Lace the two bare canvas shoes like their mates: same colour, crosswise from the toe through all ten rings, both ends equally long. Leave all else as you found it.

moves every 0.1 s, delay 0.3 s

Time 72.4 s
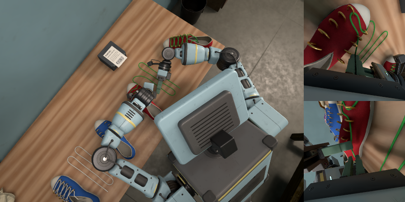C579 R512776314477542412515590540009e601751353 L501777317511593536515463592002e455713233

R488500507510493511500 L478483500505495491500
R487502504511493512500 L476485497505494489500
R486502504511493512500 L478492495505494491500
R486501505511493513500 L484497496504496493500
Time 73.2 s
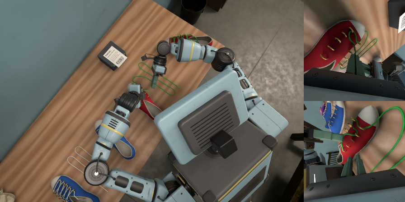C579 R505774322477556420483578560012e592747351 L489769316524585546498453588002e448718219

R486501504511493513500
R486502504511494512500
R486501505511494512500
R486501505511493512500 L500500500
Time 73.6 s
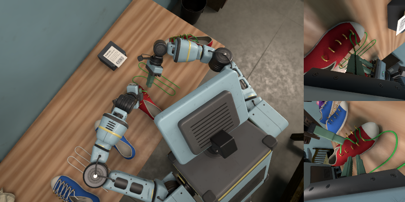C579 R499775324474564427463563568012e588744350 L488769316525584548496452587002e447718217

R486501505510493512500
R487501504509494511500
R490501503508495510500
R493501503506496508500
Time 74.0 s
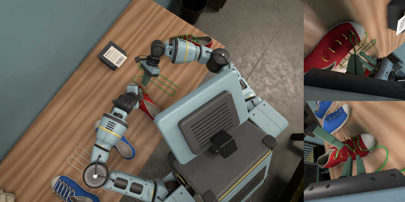C579 R493776327469570435445542572012e585743348 L488769316525584548496452587002e447719217

R495501502504498505500
R497501501502499502500
hold
hold
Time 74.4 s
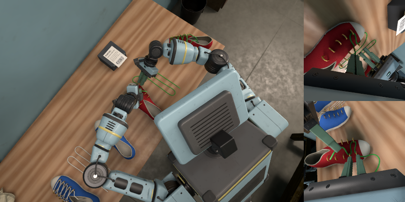C579 R488776328463572441434524571012e583744347 L488769316525584548496452587002e447719217

hold
R498502499501499500500
R496505498
R496507496500499500500
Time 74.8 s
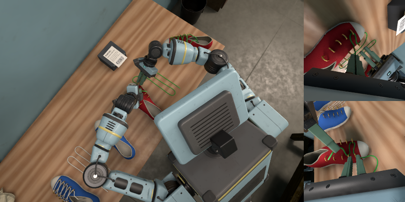C579 R487776328463572442432522570012e583744347 L488769316525584548496452587002e447719217

R496508495
R497506495
R498505496
Re499498500
